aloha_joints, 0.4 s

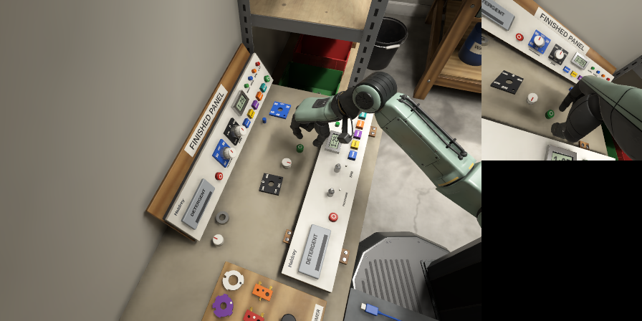R joints 49 2 106 10 -73 -16, 451 -344 913, 0 0 -100, 84 -54 0, 18, tips 19 30 149, 20 81 150, 8 52 90, -13 48 80. Torso joints 763. Camera 562 160 1646, 10 -51 -85, -99 -2 -10
[0.852, 0.041, 1.845, 0.175, -1.265, -0.279, 0.16, 0.019, 0.030, 0.149, 0.020, 0.081, 0.150, 0.008, 0.052, 0.090, -0.013, 0.048, 0.080, 0.763]

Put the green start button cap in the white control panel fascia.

[0.799, 0.052, 1.761, 0.115, -1.170, -0.184, 0.16, 0.020, 0.030, 0.149, 0.020, 0.082, 0.150, 0.008, 0.052, 0.090, -0.013, 0.048, 0.079, 0.763]
